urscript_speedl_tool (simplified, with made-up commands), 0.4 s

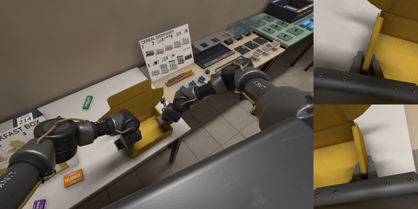R 27 773 444, -23 91 34, 83 0 56, 9. L -178 780 302, -32 92 20, 79 14 60, 20. Base. Camera 802, 0 81 58, 100 0 0

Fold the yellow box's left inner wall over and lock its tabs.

right: speedl(in_tool([0.000, 0.000, 0.000, 0.00, 0.00, 0.00]), a=5)
right: rq_move(240)
left: speedl(in_tool([0.000, -0.003, 0.000, 0.01, 0.00, 0.01]), a=5)
left: rq_move(174)
set_base([0.000, 0.000, 0.000])
